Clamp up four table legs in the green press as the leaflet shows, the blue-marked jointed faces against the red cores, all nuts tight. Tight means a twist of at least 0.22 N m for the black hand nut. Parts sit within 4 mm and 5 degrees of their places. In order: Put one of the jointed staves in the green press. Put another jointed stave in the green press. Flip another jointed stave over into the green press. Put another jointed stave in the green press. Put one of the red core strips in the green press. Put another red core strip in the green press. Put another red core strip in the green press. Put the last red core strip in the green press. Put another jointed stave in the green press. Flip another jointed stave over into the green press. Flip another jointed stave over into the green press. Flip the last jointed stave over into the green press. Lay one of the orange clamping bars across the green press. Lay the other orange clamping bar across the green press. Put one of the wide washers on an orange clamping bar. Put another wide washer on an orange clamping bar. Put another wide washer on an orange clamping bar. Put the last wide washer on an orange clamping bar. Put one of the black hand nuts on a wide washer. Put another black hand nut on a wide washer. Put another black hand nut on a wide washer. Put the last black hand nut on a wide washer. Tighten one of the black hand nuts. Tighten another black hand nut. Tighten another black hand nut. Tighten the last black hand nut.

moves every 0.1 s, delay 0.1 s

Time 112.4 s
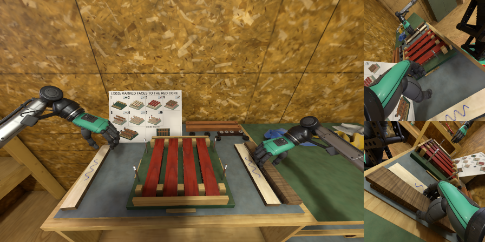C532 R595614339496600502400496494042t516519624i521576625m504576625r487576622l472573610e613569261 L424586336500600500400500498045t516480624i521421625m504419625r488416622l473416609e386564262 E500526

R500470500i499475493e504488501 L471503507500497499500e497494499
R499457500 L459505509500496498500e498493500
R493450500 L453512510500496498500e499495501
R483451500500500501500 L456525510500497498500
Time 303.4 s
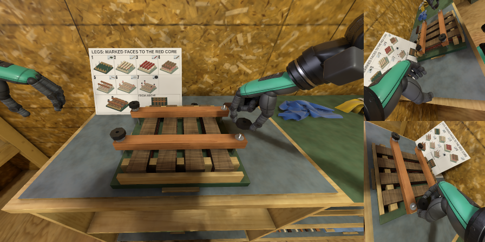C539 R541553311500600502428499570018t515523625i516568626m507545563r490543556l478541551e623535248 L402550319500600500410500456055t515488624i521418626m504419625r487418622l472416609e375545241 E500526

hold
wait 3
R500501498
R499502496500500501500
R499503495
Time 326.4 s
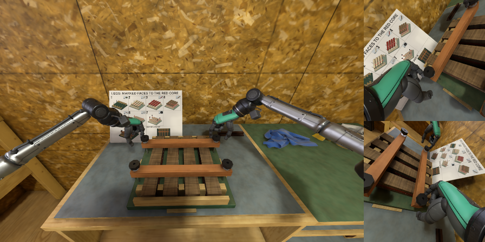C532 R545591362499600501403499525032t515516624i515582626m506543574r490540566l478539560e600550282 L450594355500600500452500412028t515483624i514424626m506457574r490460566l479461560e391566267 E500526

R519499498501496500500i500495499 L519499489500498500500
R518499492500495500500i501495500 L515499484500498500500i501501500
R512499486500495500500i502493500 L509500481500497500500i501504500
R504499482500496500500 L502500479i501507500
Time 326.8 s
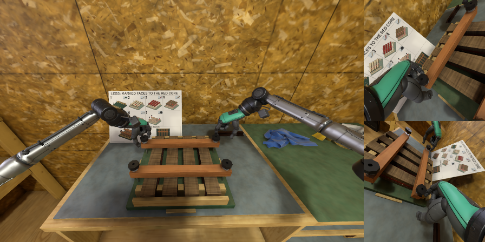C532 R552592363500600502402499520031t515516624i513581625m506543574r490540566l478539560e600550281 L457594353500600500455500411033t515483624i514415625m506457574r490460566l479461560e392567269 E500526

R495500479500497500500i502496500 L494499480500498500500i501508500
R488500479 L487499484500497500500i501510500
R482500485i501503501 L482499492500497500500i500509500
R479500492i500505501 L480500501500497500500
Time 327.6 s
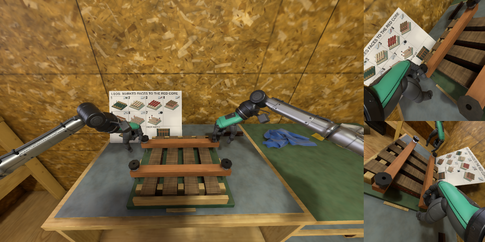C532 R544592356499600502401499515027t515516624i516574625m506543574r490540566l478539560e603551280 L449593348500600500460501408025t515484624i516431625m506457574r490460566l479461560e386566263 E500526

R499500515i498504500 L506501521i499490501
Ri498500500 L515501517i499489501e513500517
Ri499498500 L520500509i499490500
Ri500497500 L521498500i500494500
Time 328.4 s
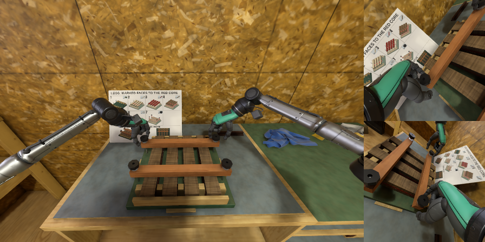C532 R543591360499600502401499516031t515516624i514581626m506543574r490540566l478539560e599550282 L455593355500600500460500408032t515484624i514417626m506457574r490460566l479461560e393567270 E500526

R501500500 Li501504500
R506500505i501493499 Li501505500
R511500511 Li501505500
R517500512i500492499 Li501506500
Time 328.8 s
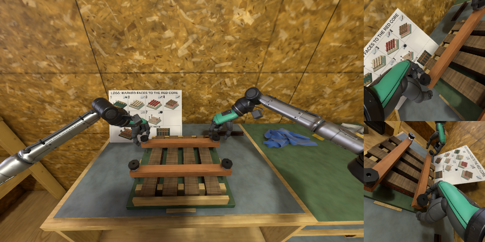C532 R545591362499600502401499516031t515516624i515582625m506543574r490540566l478539560e598550283 L455593355500600500460500408031t515484624i515418626m506457574r490460566l479461560e393567270 E500526

R520500507i501490499 L502499498i500507499
R522499498i501489499 L507498492i500508499
R521499490 L512498485
R514499483 L510498480i501508499
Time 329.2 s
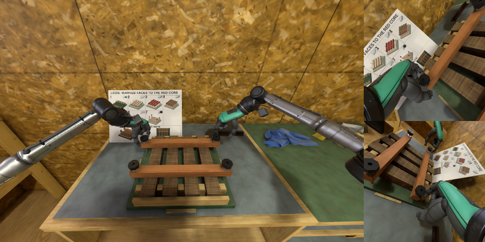C532 R551591363499600502401499516028t515516624i515575625m506543574r490540566l478539560e598550282 L457593353500600500460500408031t515484624i515419625m506457574r490460566l479461560e393567269 E500526

R505499479 L503498478i501509499
R496499480i500503501 L493499479
R490499482i500505501e511498490 L486500483i500506500
R484500487i500505501e506497495 L483500492i499498501
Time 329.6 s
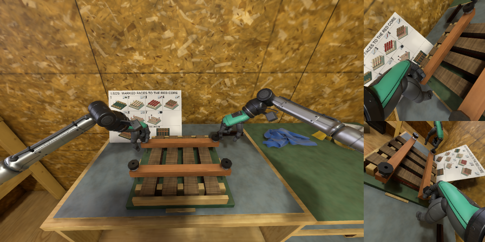C532 R552591357499600502401499516027t515516624i516572625m506543574r490540566l478539560e604551278 L457592346500600501460501408027t515484624i516428624m506457574r490460566l479461560e390567267 E500526

R481500493i499506500 L482500501i499495501
R480501502i499507500 L483501509
R482500509 L485500515
R488500516 L490500519i499493500
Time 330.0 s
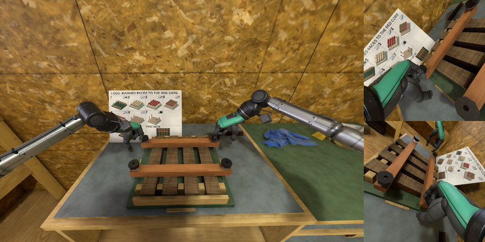C532 R545591355499600502401499516028t515516624i516576625m506543574r490540566l478539560e605550278 L450592347500600500460500408026t515483624i516429625m506457574r490460566l479461560e386565263 E500526

R495500520 L497501522i499490500
R504500522 L507501521i499489501
R511500520i499500500 L516502518i499488501
R517500514i499497501 L521500509i500491501
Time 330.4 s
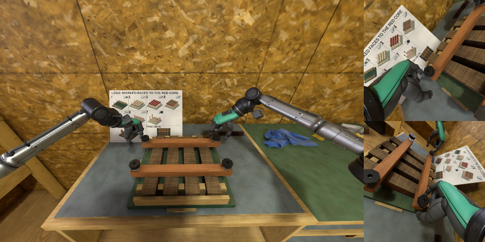C532 R544591361499600502401499515031t515516624i515582625m506543574r490540566l478539560e600550283 L450592354500600500460500408029t515483624i514423625m506457574r490460566l479461560e390566266 E500526

R520500507i499495501 L522499500
R521500498i500492500 L519499491i501501500
R519500491i501491500 L515499485i500505500
R513500484i502491499 L508500480i500505500
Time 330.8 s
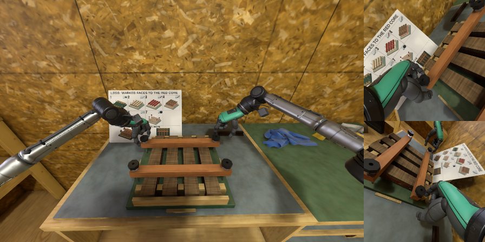C532 R551591364499600502401499516031t515516624i513582626m506543574r490540566l478539560e598550283 L457593353500600500460500408032t515484624i515418626m506457574r490460566l479461560e393567270 E500526

R505500480i502493499 L501500476i500506500
R496500478e515498487 L492500475i501507499
R489500480i501500500 L484499478i501508499
R484499486i500503501 L481499491i500502500
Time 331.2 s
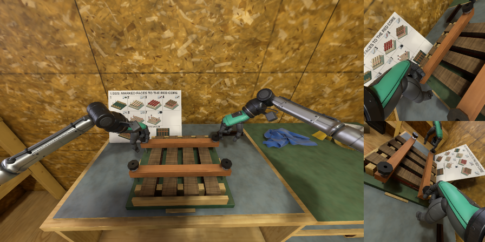C532 R552592357499600502401499516027t515516624i515572625m506543574r490540566l478539560e604551278 L456593345500600501460500408029t515484624i515423625m506457574r490460566l479461560e389567265 E500526

R481501492499500500500i500505501 L482501504i500499500
R481501502 L485501515
R482501509i499505500 L489500519
R488500516i499506500 L493500523i499496501
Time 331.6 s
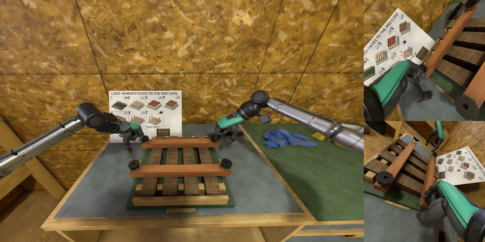C532 R545592355499600502401499516027t515516624i516573625m506543574r490540566l478539560e605551278 L450593347500600500460500408026t515484624i516429625m506457574r490460566l479461560e386566262 E500526

R495500520i498506500 L499500525i498491501
R503500523i498504500 L509501526i498488501
R511501521 L518501523500501501500i499487501
R520501515i499498500 L522500511500501501500i500490501
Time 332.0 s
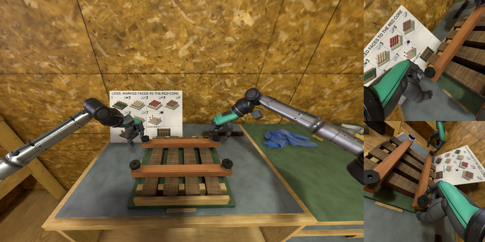C532 R544592362499600501401499516031t515516624i515582625m506543574r490540566l478539560e600551283 L451593356501600500460500408029t515483624i514424625m506457574r490460566l479461560e391567267 E500526

R524500506i500495500 L520499497i501497500
R525498496i501495500 L515498485i501503500
R523498489i501493500 L511499480i500505500e494498495
R513499484i502493500e518498486 L506499478i500504500
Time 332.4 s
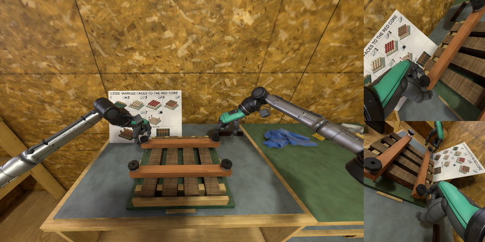C532 R553592363499600501401499516031t515516624i514580625m506543574r490540566l478539560e598551283 L457593354500600500460500409031t515484624i515419626m506457574r490460566l479461560e394568270 E500526

R501500482i501497500 L501500476
R491499482i501500500 L492500476i501507499
R485499482i500501500 L484500479i500508499
R480499487 L482500490i500503500
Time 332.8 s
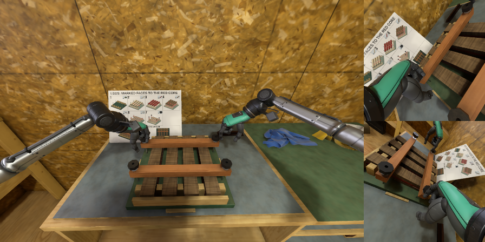C532 R553592357499600502401499516028t515516624i515574625m506543574r490540566l478539560e605550278 L456593345500600501460500409029t515484624i515423625m506457574r490460566l479461560e389566265 E500526

R476501493500500500500i499504500 L483500503i500499500
R474501503i499506500 L485500514
R475501510i499507501 L487500519
R486500516i499507501 L492501523i499497501
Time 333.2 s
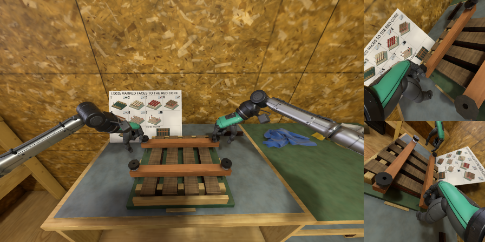C532 R544591355499600502401499516028t515516624i516575625m506543574r490540566l478539560e605551278 L450592347500600500459500409027t515484624i516427625m506457574r490460566l479461560e386565262 E500526

R498501519i500503500 L499501525i499493501
R509501519i500499500 L510501525i499489501
R515500518i500497500 L518501521i499488501
R521500512e496495504 L521500510i500490501
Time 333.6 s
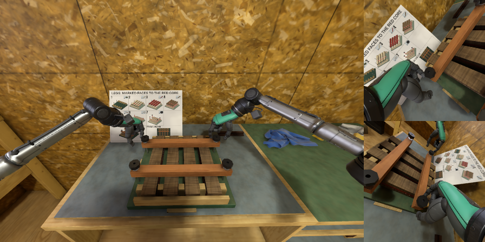C532 R544592362499600501401499516031t515516624i515581626m506543574r490540566l478539560e599551283 L451593356500600500460500408028t515483624i515424625m506457574r490460566l479461560e391566267 E500526

R524499506 L519499497i500497500
R527499497i501492499 L516499486i501503500
R525500490i502490499 L513499480i500505500
R515500483i503489499 L507499477
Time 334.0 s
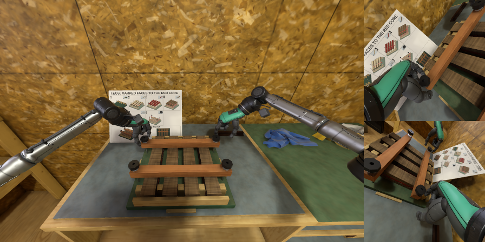C532 R553592363499600502401499517031t515516624i514581625m506543574r490540566l478539560e599550283 L457593354500600500460500409031t515484624i515419626m506457574r490460566l479461560e394567270 E500526

R502499481i501497500 L501499475
R491499481i500502501 L491500476i501507499
R485500483i499503501 L484500480i501505499
R481500488 L482500491i500502500
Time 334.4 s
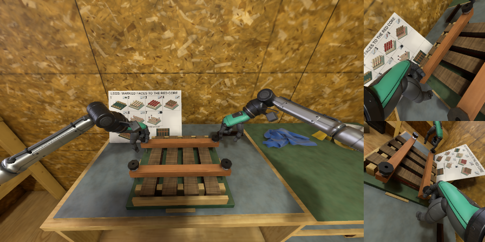C532 R553592357499600502401499516028t515516624i516574625m506543574r490540566l478539560e605551278 L456593345499600501460500409029t515484624i515423625m506457574r490460566l479461560e389567266 E500526

R477500494i499504500 L483500504i500499500
R475500502 L485501514
R475501510i499507500e486497513 L487500519
R486500516i499505500 L492500523i499497501
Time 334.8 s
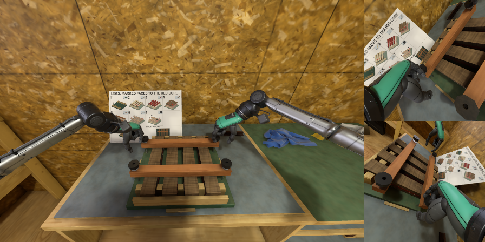C532 R544592355499600502401499516028t515516624i515576625m506543574r490540566l478539560e604552278 L450593346500600500459500409027t515484624i516428625m506457574r490460566l479461560e386566262 E500526

R497500517i500501500 L499501525i498492501
R503500512i500498500 L509501526i498488502
L518501523i498484502
L523502511i499481502e513500515
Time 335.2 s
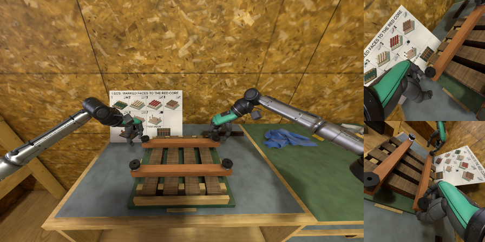C532 R542591360499600502401499516029t515516624i515578625m506543574r490540566l478539560e600550283 L450592356500600500460500408024t515483624i515433624m506457574r490460566l479461560e391566267 E500526

L522502499i499479501
R502500500 L512499495i501497500
L504499496i501505500
Li501507500
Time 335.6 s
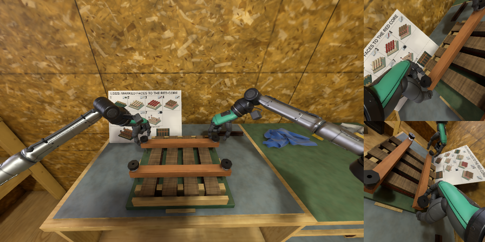C532 R542592360499600502401499516030t515516624i515580625m506543574r490540566l478539560e599550282 L456593356500600500460500409032t515484624i515416626m506457574r490460566l479461560e393567271 E500526

Ri501497500
Ri501497500 Li500502500
Ri501497500 Li500502499
Ri500496500 Li500502499
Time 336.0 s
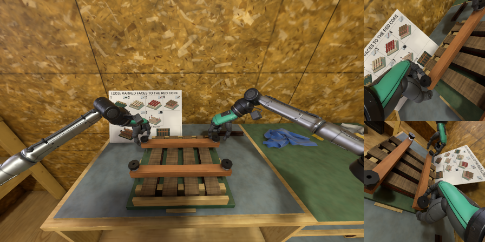C532 R542592360499600502401499516030t515516624i515579626m506543574r490540566l478539560e599550282 L456593356500600500459500409030t515484624i515422626m506457574r490460566l479461560e394567271 E500526

L501500500
Li500502500
hold
Ri500496499 Li500502500
L500499499
R498500500t500505500i500499500 L501499501t500495500i500499500
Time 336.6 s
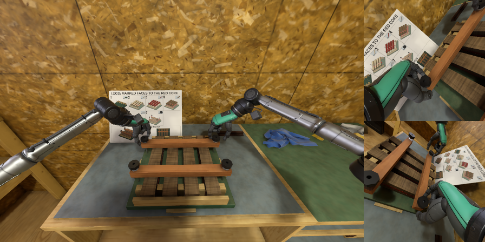C532 R542592360499600502401499516029t515516624i515578625m506543574r490540566l478539560e599550282 L456593356500600500460500409029t515484624i515423625m506457574r490460566l479461560e394567271 E500526

R494500501500501500500 L502499505500501500500
R493500501i500501500 L503500506
R496500501t500504500i500501500 L502500504t500496500
Lt500496500
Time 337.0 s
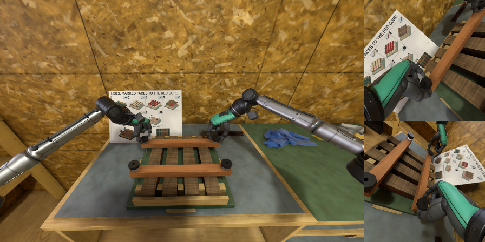C532 R540592360499600502401499517025t515521624i515578625m506543574r490540566l478539560e598551283 L457593358500600500459500409025t515479624i515422625m506457574r490460566l479461560e395567272 E500526

R500500500500501500500t500504500 L500499500500501500500t500498499i500503500
R500500499500509500500t500504500 L500499500500506500500t501487497i502514498m500500498r500500498l500500498
R500500500500524500500t501507498i501492499m500500499r500500499l500500499 L500499501500514500500t502475492i503526494m500500497r500500497l500500497
R500500500500536500500t502519495i502480496m500500497r500500497l500500497 L500499501501520500500t503467488i504530490m500500497r500500497l501500497
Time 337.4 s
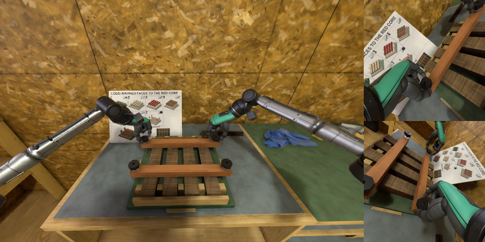C532 R540592361500600502403499526022t514524625i515578625m506543574r490540566l478539560e599551282 L457593358499600499454499411018t516477624i516431624m506457573r490460565l479461559e395567273 E500526

R499500500500541500500t504530489i504470491m500500497l501500497 L500499501501523500500i503525491m500500497r500500497l501499497
R499500500500543500500t506532488i504470490m500500497r500500497e517488485 L501499500500525500500t501465487i504527490m500500497r500500497
R499500500501543501500t509534487i503469489m500500497r500500497l501501498 L501499501500525500500i503528490m500500497r500500497l500500498
R499500500501540501500t513533487m500500497l501501498 L501499501500525499500t500466487m500500497r500500497l500500498
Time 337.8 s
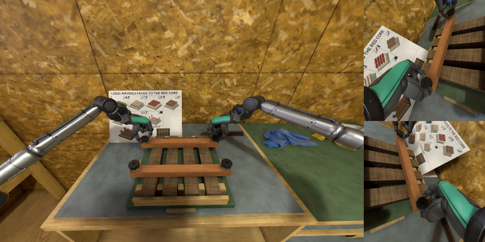C532 R541592361500600501432499574014t507527623i518570624m506544570r490540562l479539557e607548276 L457593358499600500428499431016t518475624i519432624m506457569r490460561l479460555e396567273 E500526

R500500500501533500500t515534487i502472490m500500497r500500497l500500498 L501499500500525499500m500500497l500500498
R500500501500528500500t516534487m500500497l500500498 L501499501500526500500m500500497r500499497l500499498
R500500501500526500500t516533487m500500497r500501497l500500498 L501499501500526500500
R500500501500522500500 L501499501500522500500t496466487i505529489m500499498l500499498
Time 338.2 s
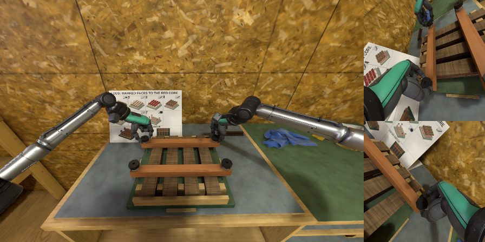C532 R541592361499600502470498596014t507527623i515569624m506544566r490540559l479540554e608546275 L457593358499600500409499459016t521475624i515432624m506457565r490459558l479459552e400566277 E500526

R500500501501516499500i505473490m500501498r500501498l500501498 L502499501500516500500m500499498r499499499
R499500501500512499500 L502499500500511500500
R499500501500510500500 L502499500500509499500t494466487m500499499r500498499l500499500
R499500501500509500500t516534487m500501499r499501499l500501499 L502499501500509499500
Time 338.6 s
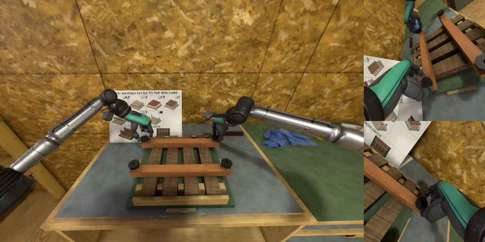C532 R541592361500600502491498600014t508527623i517569624m506545564r490541557l478541552e607546277 L457593358499600500402499478016t521475624i515432624m506455563r490458556l478459551e404565281 E500526

R499500501500509500500 L502499501500510500500
R500500500500500500500t518534486r500502499 L500500500500500500500t492466487
hold
hold
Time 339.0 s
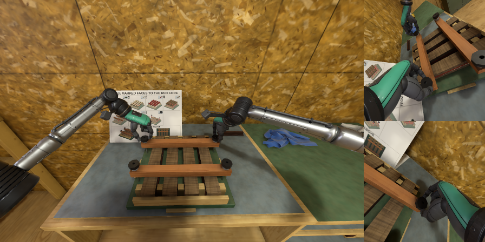C532 R541592361499600503495497600014t508528623i518569624m506545563r490543556l478542551e606546277 L457593358500600500402500483017t520475624i515431625m506455563r490457556l478458551e405565282 E500526

Rt519533486 Lt493467487i505530488
hold
Li500529488
R498500501500504500500 L502500502501504500500t499466486i489517493
